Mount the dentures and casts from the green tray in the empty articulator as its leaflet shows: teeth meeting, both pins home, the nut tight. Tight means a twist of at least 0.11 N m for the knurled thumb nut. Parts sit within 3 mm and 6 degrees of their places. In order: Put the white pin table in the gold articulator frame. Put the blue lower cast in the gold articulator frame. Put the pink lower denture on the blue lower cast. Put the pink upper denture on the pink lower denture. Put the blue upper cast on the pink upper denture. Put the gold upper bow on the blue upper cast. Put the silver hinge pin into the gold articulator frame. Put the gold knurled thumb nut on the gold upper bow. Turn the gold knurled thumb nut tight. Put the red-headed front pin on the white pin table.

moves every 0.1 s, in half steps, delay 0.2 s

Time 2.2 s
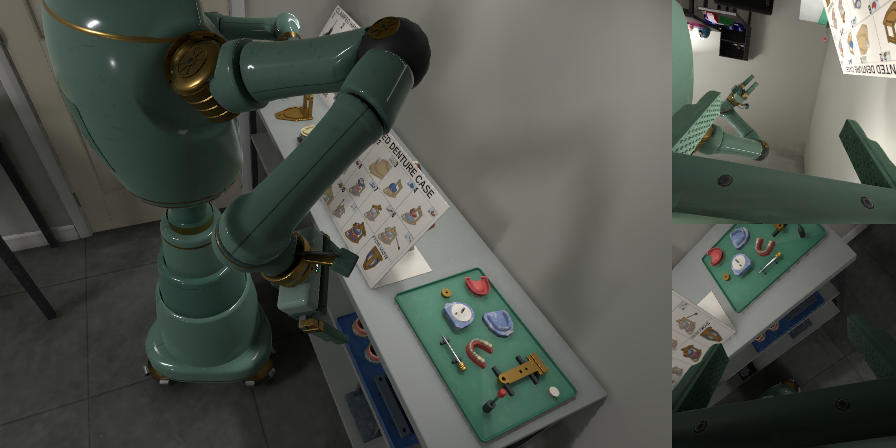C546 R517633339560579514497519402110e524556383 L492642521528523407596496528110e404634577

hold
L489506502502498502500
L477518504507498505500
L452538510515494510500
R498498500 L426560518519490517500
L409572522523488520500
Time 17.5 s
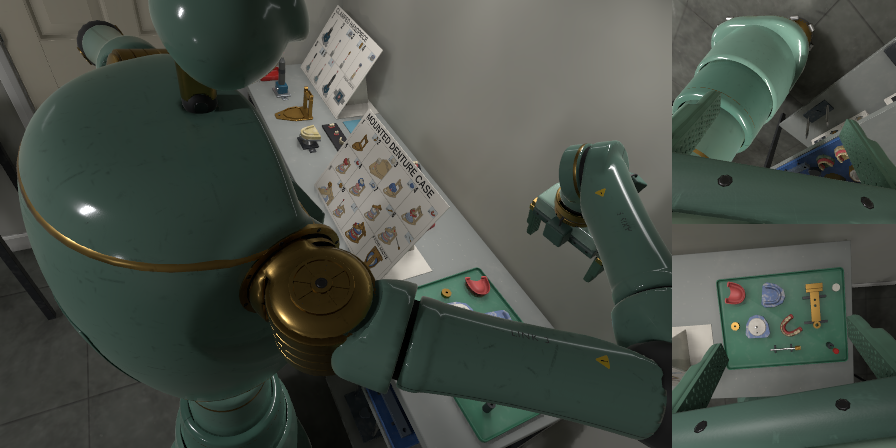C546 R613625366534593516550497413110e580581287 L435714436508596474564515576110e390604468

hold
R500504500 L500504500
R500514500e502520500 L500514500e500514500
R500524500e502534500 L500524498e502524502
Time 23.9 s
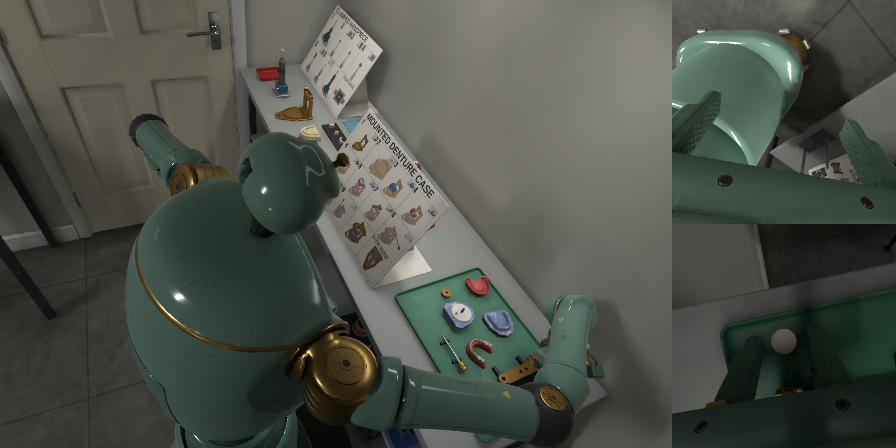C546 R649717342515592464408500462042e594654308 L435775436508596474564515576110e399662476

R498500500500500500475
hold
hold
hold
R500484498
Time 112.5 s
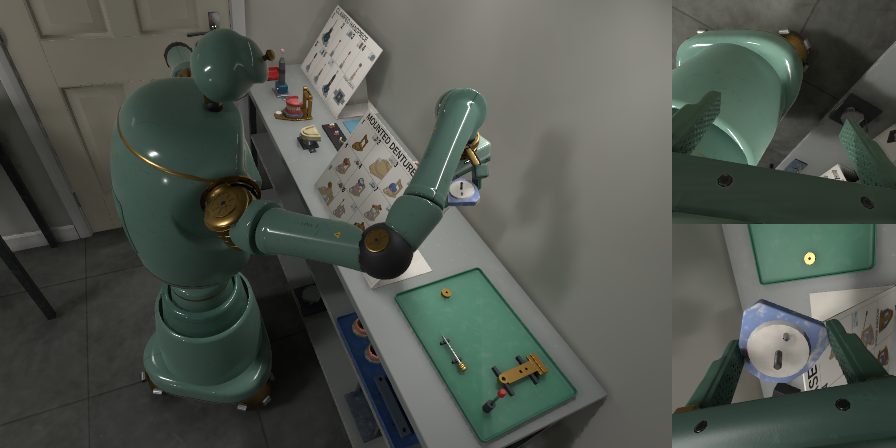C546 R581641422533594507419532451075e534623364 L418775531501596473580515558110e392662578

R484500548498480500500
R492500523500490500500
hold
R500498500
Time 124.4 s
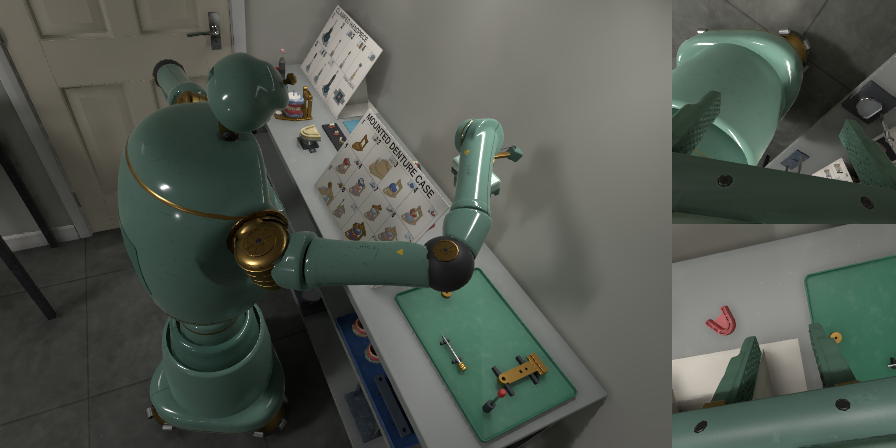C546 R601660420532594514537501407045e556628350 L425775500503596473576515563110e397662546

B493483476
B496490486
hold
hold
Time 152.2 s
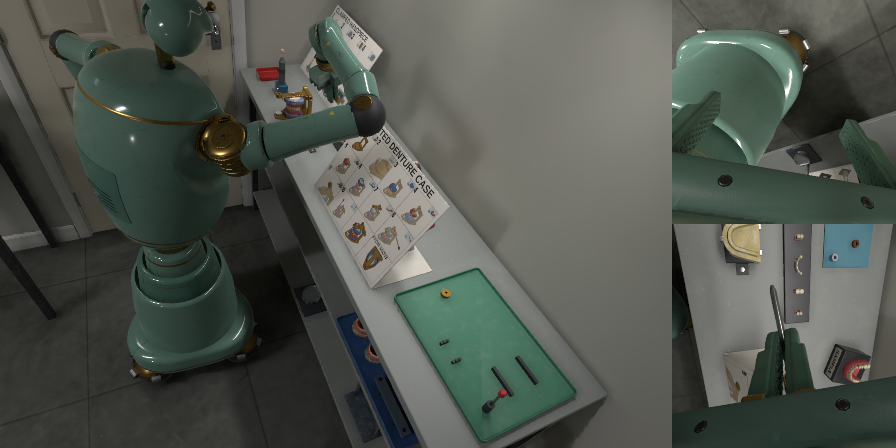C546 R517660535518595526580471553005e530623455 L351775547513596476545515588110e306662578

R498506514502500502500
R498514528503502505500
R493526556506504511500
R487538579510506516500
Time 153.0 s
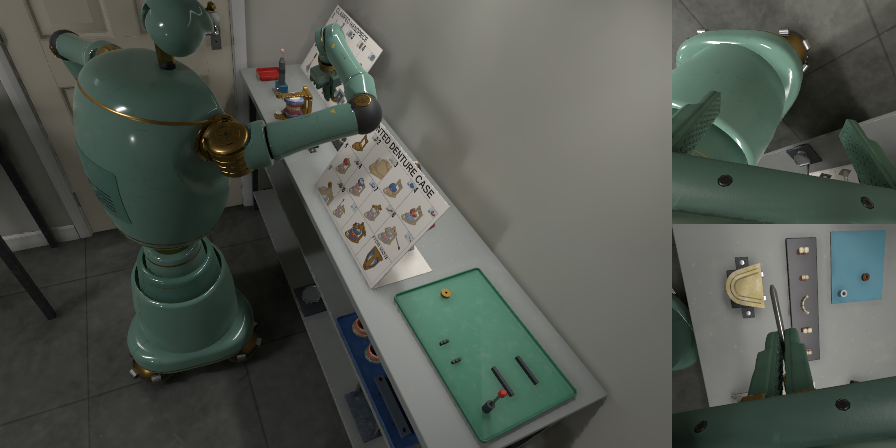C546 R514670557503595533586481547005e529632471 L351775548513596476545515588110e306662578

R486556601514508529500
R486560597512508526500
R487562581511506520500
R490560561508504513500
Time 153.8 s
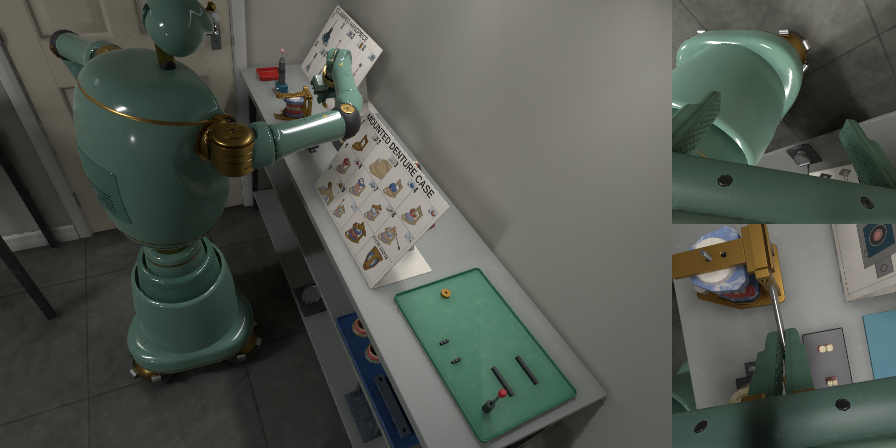C546 R510693587481588544593501538005e522652492 L351775548513596476545515588110e306662578

hold
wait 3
R500498502
hold
hold
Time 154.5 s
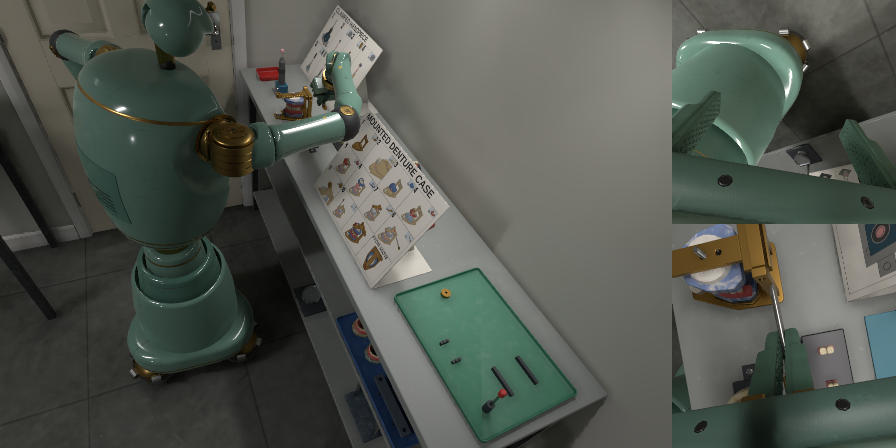C546 R511694587481588544593501538005e521653492 L351775548513596476545515588110e306662578

hold
R492488499502498500500
R486480498502496500500
R484490497
R486506500
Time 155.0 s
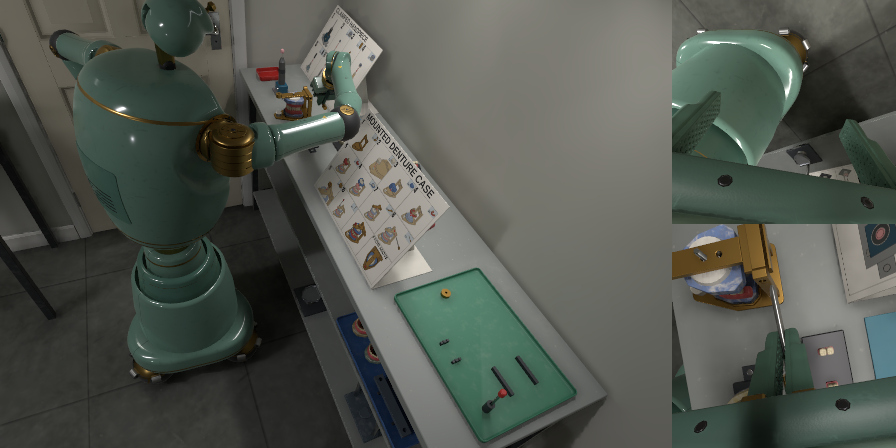C546 R510693588481587545592500539005e522652492 L351775548513596476545515588110e306662578

R490510500502500500500
R496504499
hold
hold
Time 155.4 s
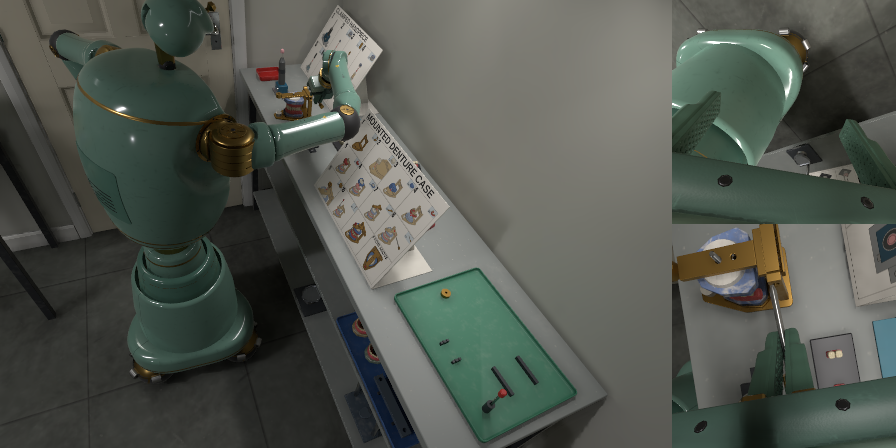C546 R507693588481587545592500539005e522653492 L351775548513596476545515588110e306662578

hold
R500504500498504500500
R498508500498506498500
R496510499498506498500
R498510500498506498500
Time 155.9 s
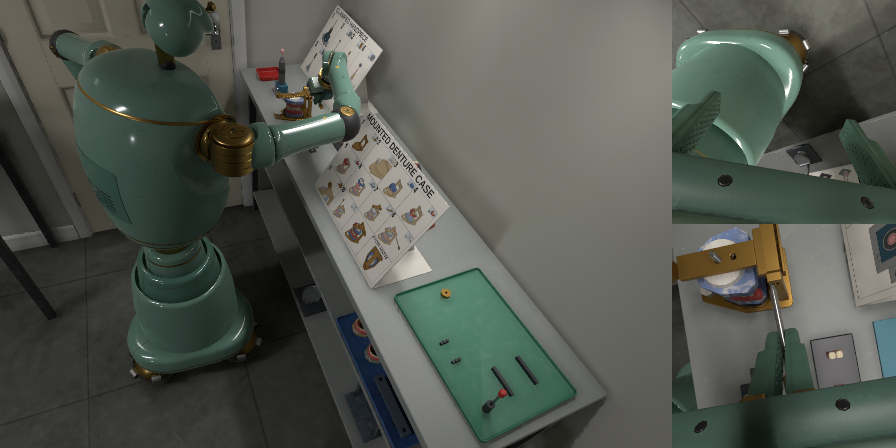C546 R507694588481587545592500538005e522653492 L351775548513596476545515588110e306662578

R498510500
R498510500500502500500
R498510500
R500508500
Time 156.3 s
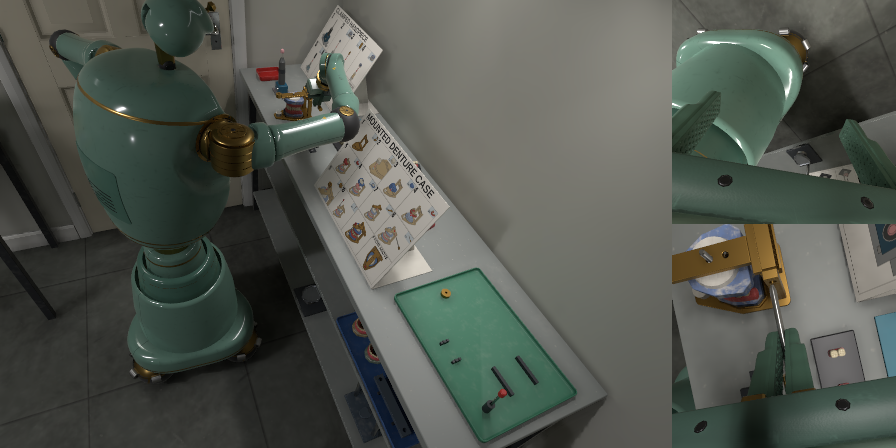C546 R507696588484588545594499535005e521654492 L351775548513596476545515588110e306662578

R500508502
R497508504
R497506506
R497502506
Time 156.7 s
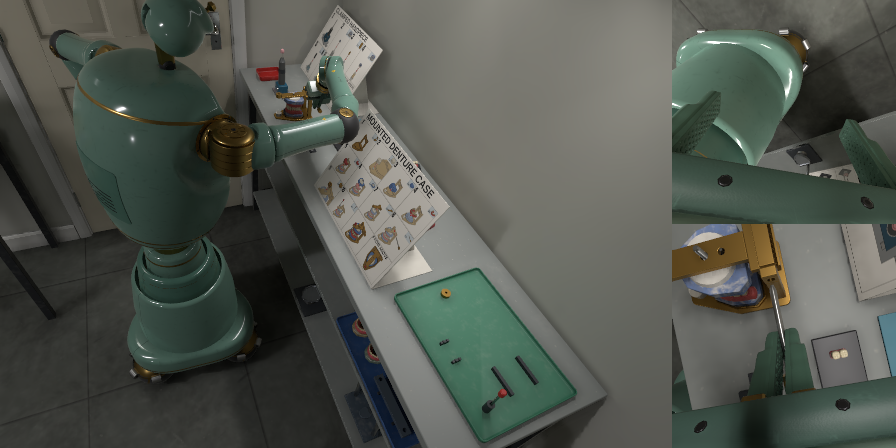C546 R507699588484588545594500534005e521655492 L351775548513596476545515588110e306662578

R497500506
R497500506
R497500506
R500498500
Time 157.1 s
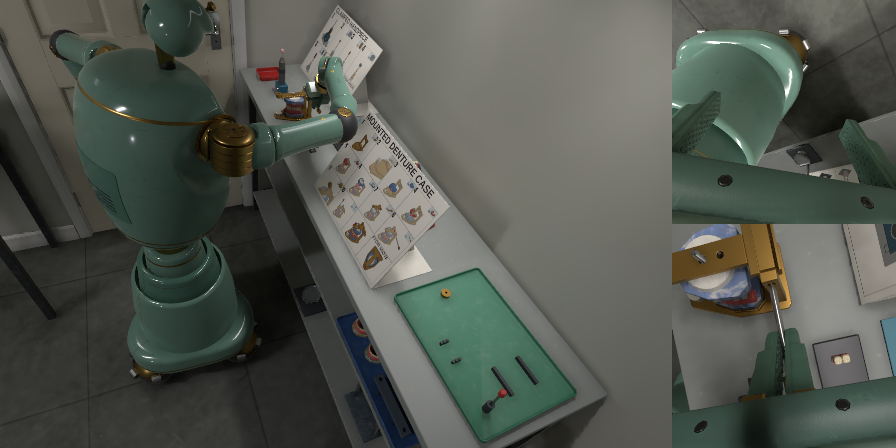C546 R506699590484588545594500534005e520655494 L351775548513596476545515588110e306662578

R498500498
hold
hold
hold
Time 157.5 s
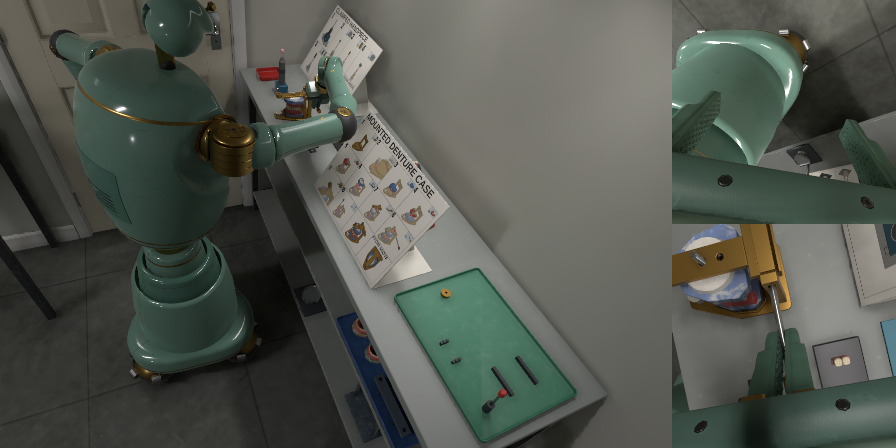C546 R506700590484588545594499534005e520655494 L351775548513596476545515588110e306662578

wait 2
R501500496
R501500492
R503500492
hold
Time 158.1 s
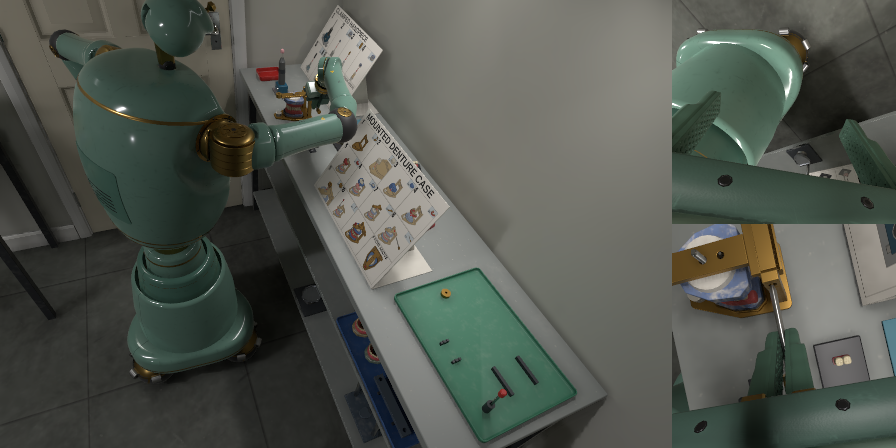C546 R506700589484588545594499534005e520656493 L351775548513596476545515588110e306662578

R500498500498498500500
R497498504
R497498508500500500500
R497500506
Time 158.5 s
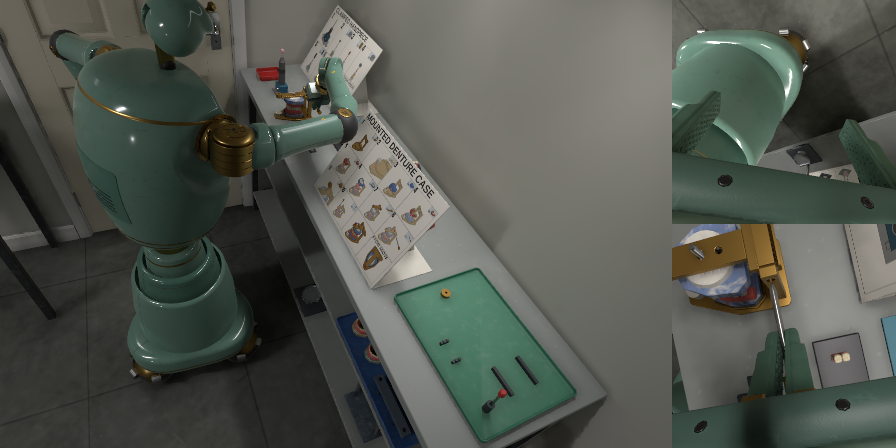C546 R506700589484588544594500535005e520655494 L351775548513596476545515588110e306662578

R497500506
R497500506
R497500506
R497500506
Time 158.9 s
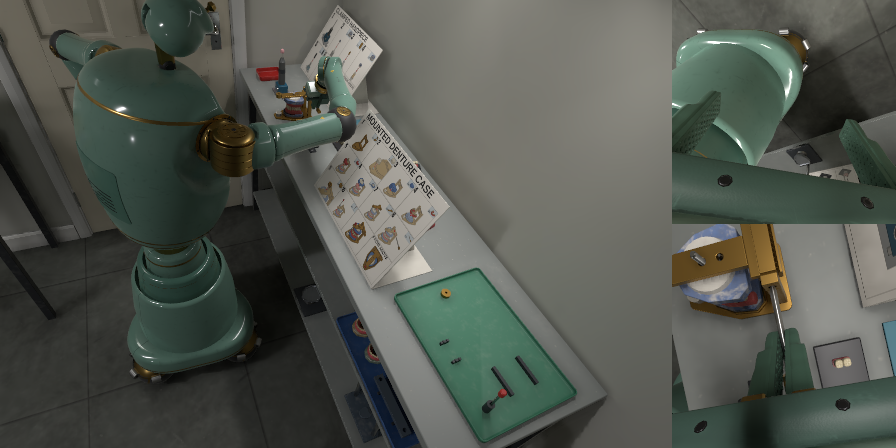C546 R506700591484588544594500535005e519655495 L351775548513596476545515588110e306662578

R497498508
R497498508
R497496508
R496498510
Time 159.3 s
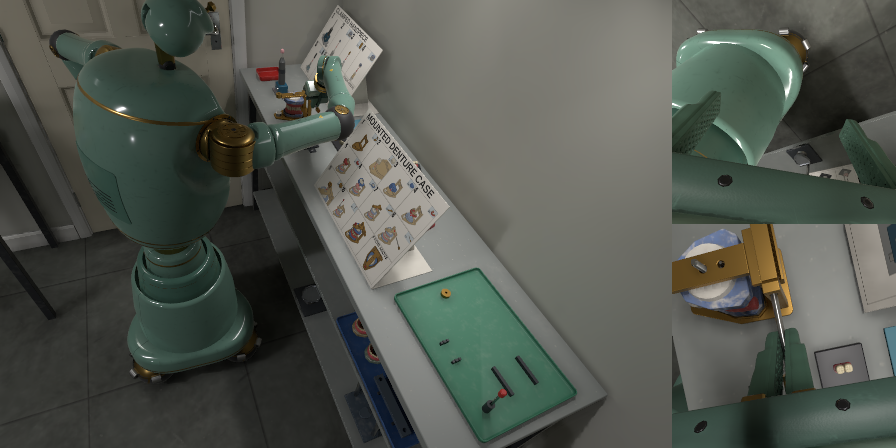C546 R505700592484588544594500535005e518655496 L351775548513596476545515588110e306662578

R496498510
R496498510
R494498509
R494498509
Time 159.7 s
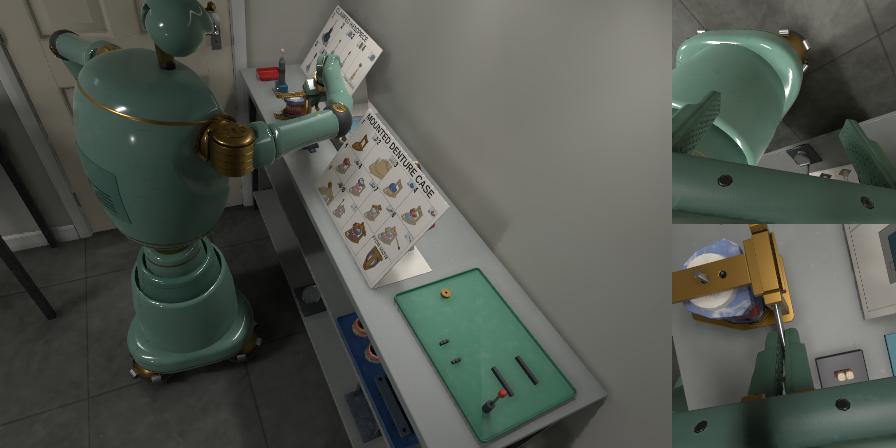C546 R505700594484588544594500535005e516655498 L351775548513596476545515588110e306662578

R496498510
R496498510
R497498508
hold
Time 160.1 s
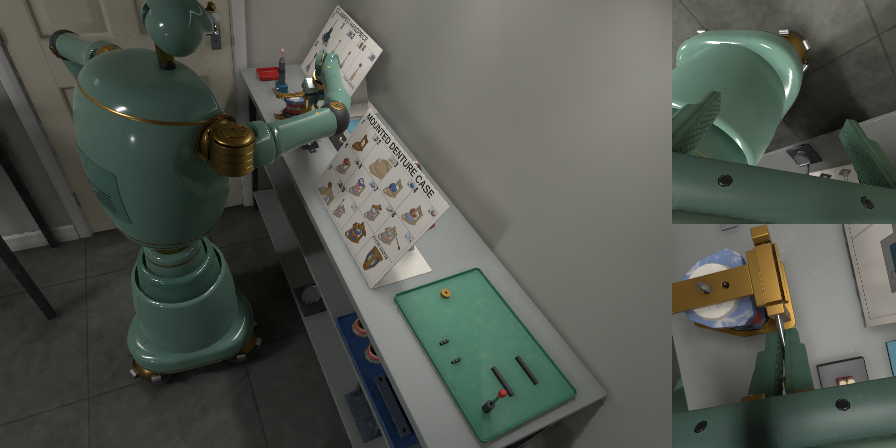C546 R504700597484588544594500535005e514655501 L351775548513596476545515588110e306662578

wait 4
R500498498
hold
hold
R500498498500500500522
hold
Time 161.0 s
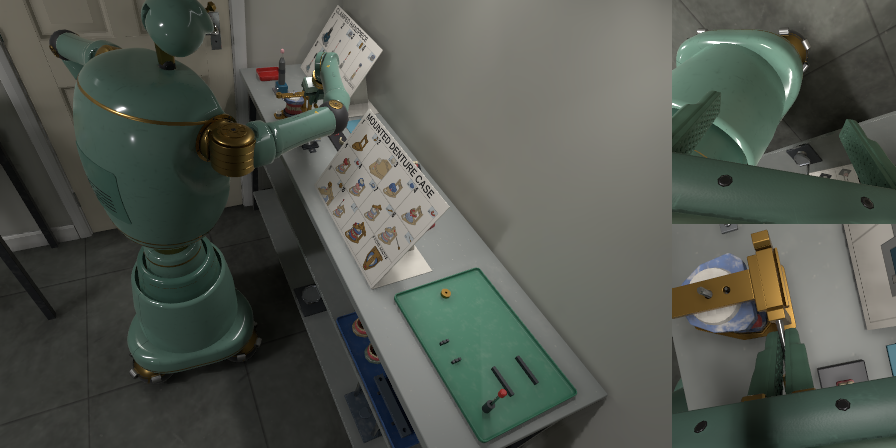C546 R504700597484588544594500535005e514655501 L351775548513596476545515588110e306662578

hold
hold
hold
R504500490
R508500475
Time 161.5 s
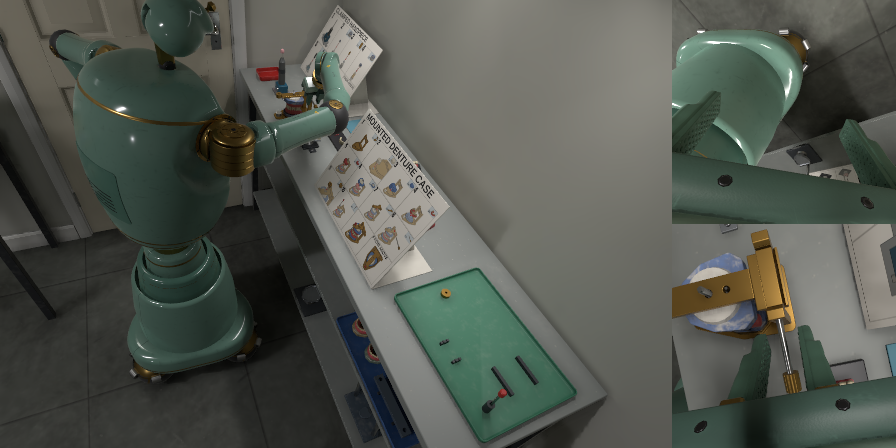C546 R504700597484588544594500535027e514655501 L351775548513596476545515588110e306662578

R513500458
R519500444
R519502444
R516502454
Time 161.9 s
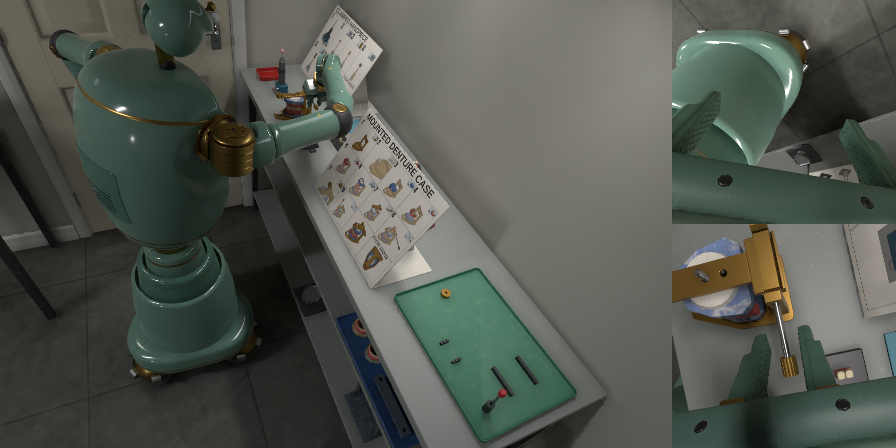C546 R506700591484588544594499535027e520655493 L351775548514596476545515588110e306662578

R509500471
R504500488
hold
hold
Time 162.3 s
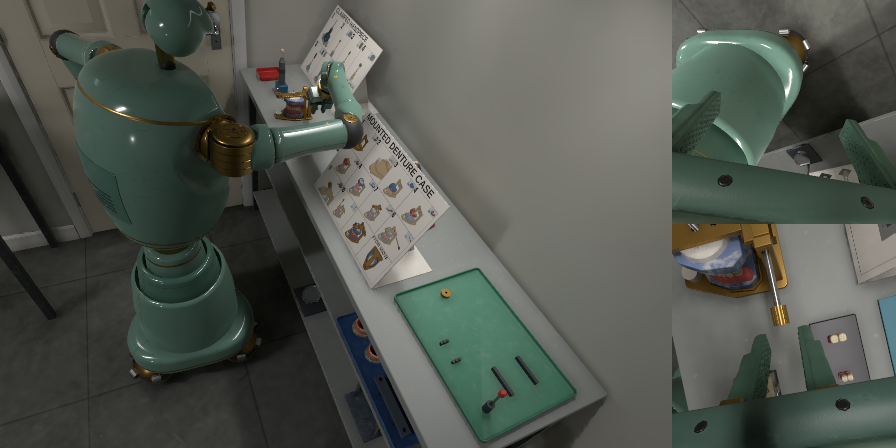C546 R509700583484588545594499535027e524656487 L351775548514596476545515588110e306662578

hold
R500498498500500500473
hold
hold
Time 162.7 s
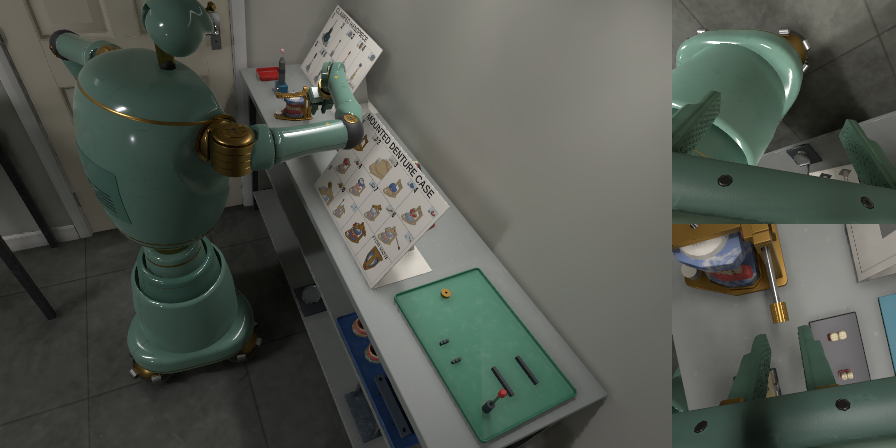C546 R509700582484588544594500535025e524656487 L351775548513596476545515588110e306662578

hold
R498498502
R494498509
R493498517
R493500521
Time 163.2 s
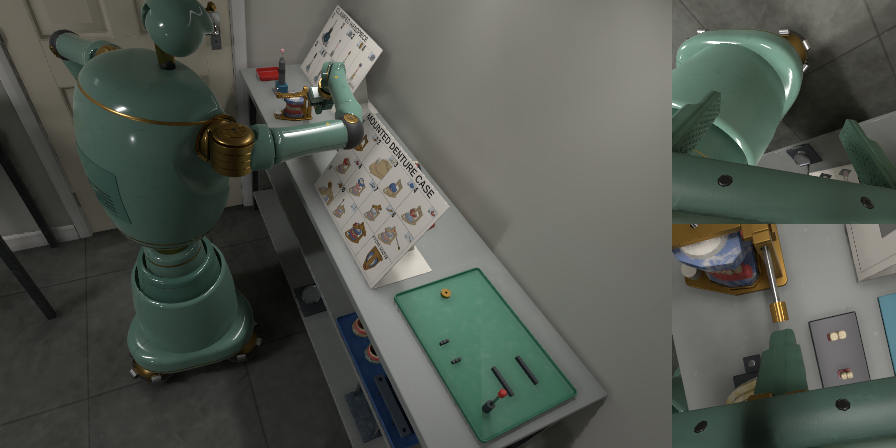C546 R509700583484588544594500535000e524656488 L351775548513596476545515588110e306662578

R490500523
R490498525
R490498525
R491498519
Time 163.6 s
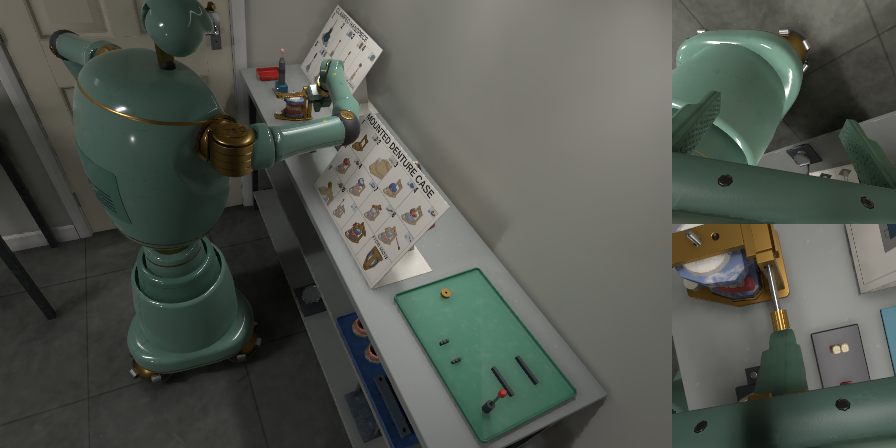C546 R507700587484588544594500535000e521655493 L351775548513596476545515588110e306662578

R494498513
R496498512
R496500510
R496500510
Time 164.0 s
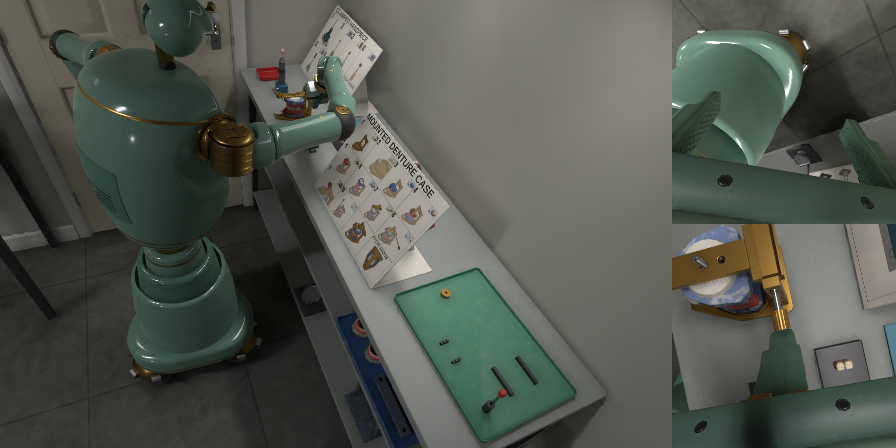C546 R505700591484588544594500535000e518655496 L351775548513596476545515588110e306662578

R494498509
R496498510
R497498508
hold
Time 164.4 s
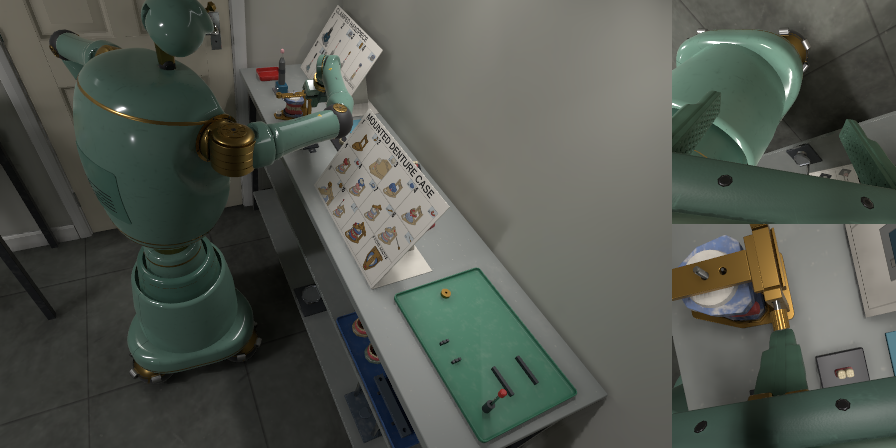C546 R505700593484588544594500535000e517655498 L351775548513596476545515588110e306662578

hold
hold
R500500500
R500500502
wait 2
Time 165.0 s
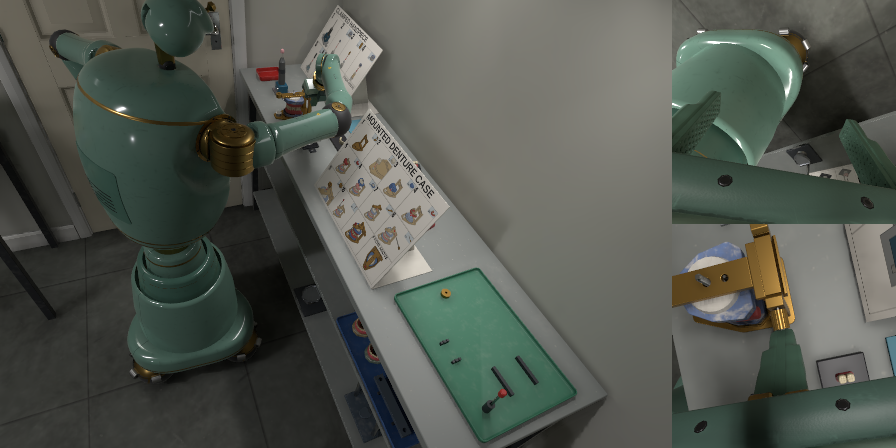C546 R504700595484588544594500535000e516655499 L351775548513596476545515588110e306662578

R498498500
hold
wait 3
R503484494
R506466489
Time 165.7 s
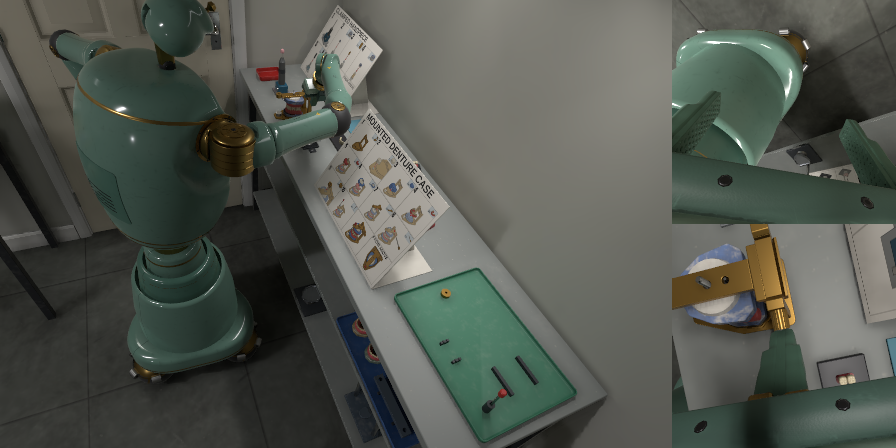C546 R504700595484588544594500535000e516655499 L351775548513596476545515588110e306662578

R511442480498504500500
R519422471496510501500
R540410456490522498500
R560408445485534493540
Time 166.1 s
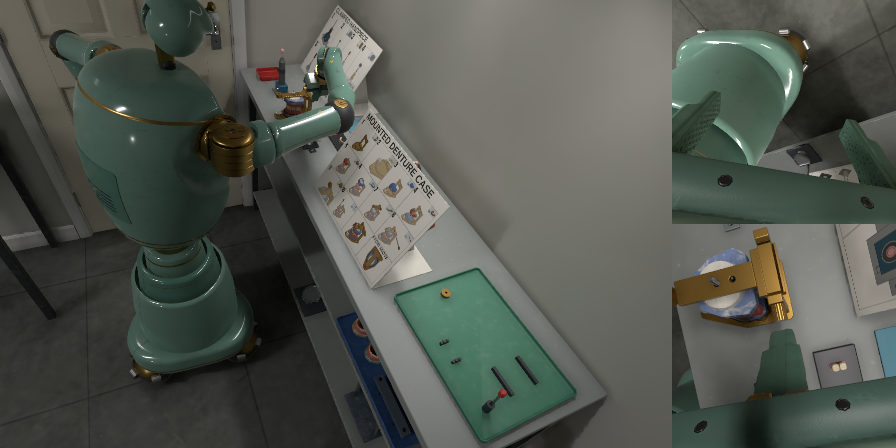C546 R506689591485589544595500532000e519648496 L351775548514596476545515588110e306662578

R577412436484544489540
R588422431484550485536
R594428430488554484500
R599432429494556485500
